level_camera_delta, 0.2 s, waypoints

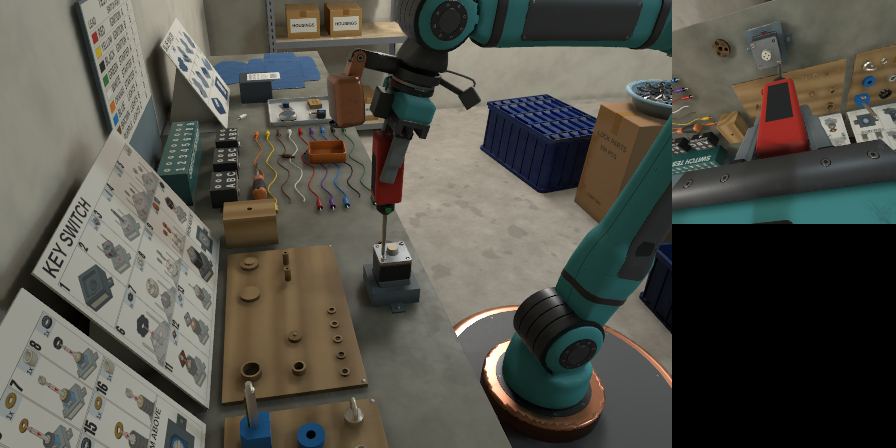R 69 343 696, -26 96 -4, 16 0 -99, 42. Camera 596, -1 54 84, 100 1 0

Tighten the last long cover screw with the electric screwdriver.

R500507500499500500490
